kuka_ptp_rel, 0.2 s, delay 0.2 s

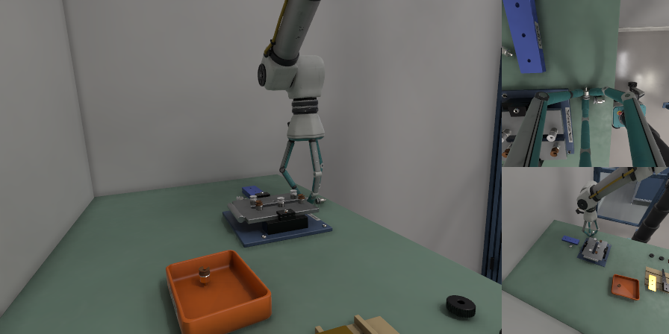R joints 90 -5 128 96 -85 -52 123, 360 -474 892, 0 0 -100, -81 58 0, 12, tips 0 -11 200, 12 8 199, -10 6 199. Torso joints 533. Base. Camera 723 139 1111, -34 -92 -19, -93 35 -6

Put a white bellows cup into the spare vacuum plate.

PTP_REL {A1 0.22, A2 -0.10, A3 -0.19, A4 0.19, A5 -0.18, A6 -0.18, A7 0.05}
GRIP(0.0)
SET_index({index_x -0.8, index_y -0.9, index_z -0.8})
